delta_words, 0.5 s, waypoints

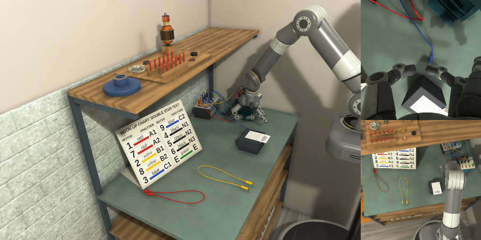R 321 813 1408, -13 98 16, 99 13 4, 21, tips 0 -23 158, 30 125 157, 0 21 160, -30 122 159. Base. Camera 910, -3 49 87, 100 6 0

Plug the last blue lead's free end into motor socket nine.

R right 27 down 43 near 3 tipnear 9 cw 4 tipright 10 close 1t500500500i500500500m500500500r500504496 B500500500
